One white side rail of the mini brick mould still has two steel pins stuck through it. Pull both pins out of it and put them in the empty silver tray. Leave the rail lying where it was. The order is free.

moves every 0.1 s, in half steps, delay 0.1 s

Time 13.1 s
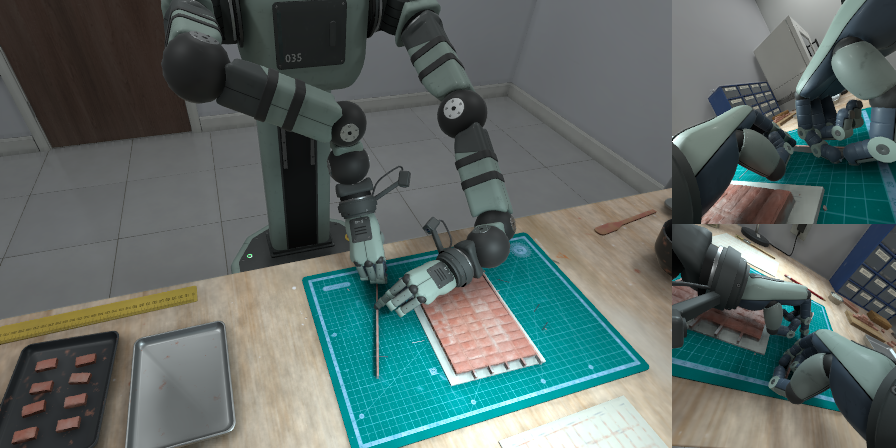C541 R522635367534594497492500400000t515532590i516547592m505536562r492534555e452555392 L519632350427566486543562566000t518462568i515458605m505463563r491466556e561590431

Rt500503500i500500499 Li500505498
R499500503t500504500 Li500505498
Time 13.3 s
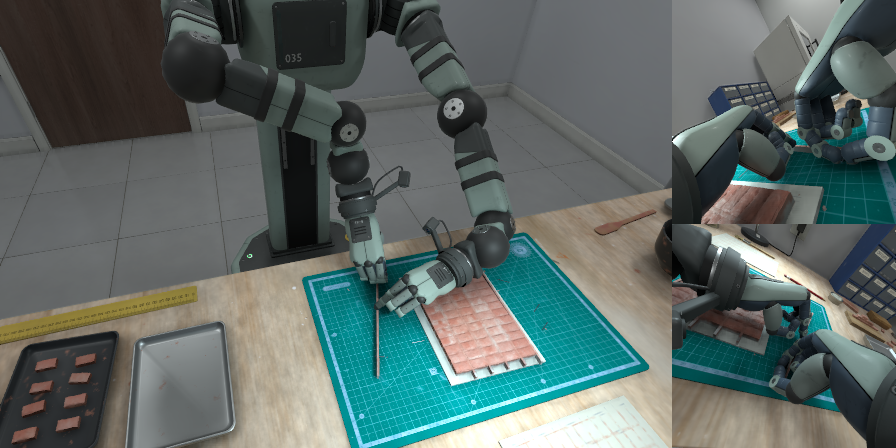C541 R522635367535594497492500400000t515533591i516545592m505536562r492534555e452555392 L519632350427566486543562566000t518462568i515458605m505463563r491466556e561590431

Rt500500499i500498499
R501500502t500501498i500495498m500500498r500500498 Li500503499
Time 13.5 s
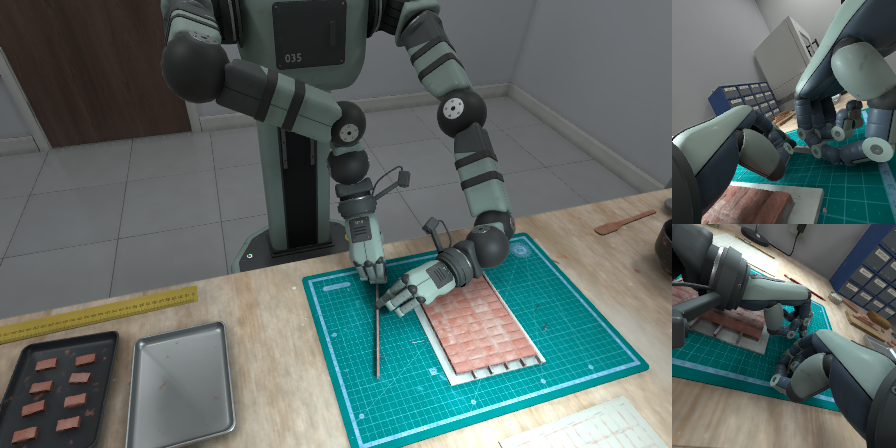C541 R522635367535594497492500400000t515535591i516547592m505536562r492534555e452555392 L518632350426566486543562566000t518463567i514460605m505463563r491466556e561590431

R503500501t500501498i501494498m500500497
R505500502r500500497
